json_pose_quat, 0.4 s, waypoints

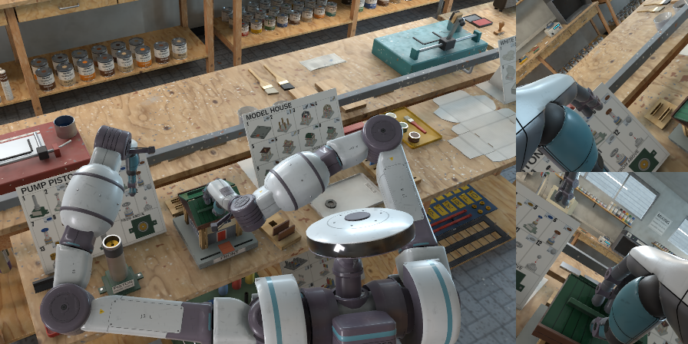R 606 295 194, 44 14 -88, 84 26 47, 17, tips 21 40 153, 34 77 154, 9 77 154. L 662 541 303, 1 -1 -100, -100 0 -1, 119, tips 22 14 152, 34 -129 154, 9 -130 154. Camera -663 388 1449, 74 -14 -66, -16 -99 3
{"right": {"position": [0.606, 0.295, 0.194], "rotation": [0.140, 0.575, 0.782, 0.195], "gripper": 0.017, "thumb": [0.021, 0.040, 0.153], "index": [0.034, 0.077, 0.154], "middle": [0.009, 0.077, 0.154]}, "left": {"position": [0.662, 0.541, 0.303], "rotation": [0.001, 0.707, -0.707, 0.005], "gripper": 0.119, "thumb": [0.022, 0.014, 0.152], "index": [0.034, -0.129, 0.154], "middle": [0.009, -0.130, 0.154]}}

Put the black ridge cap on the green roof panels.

{"right": {"position": [0.601, 0.292, 0.204], "thumb": [0.022, 0.039, 0.153]}, "left": {"position": [0.647, 0.569, 0.279], "rotation": [0.000, 0.720, -0.694, 0.006], "gripper": 0.104, "thumb": [0.022, 0.003, 0.153], "index": [0.034, -0.116, 0.154], "middle": [0.009, -0.119, 0.154]}}
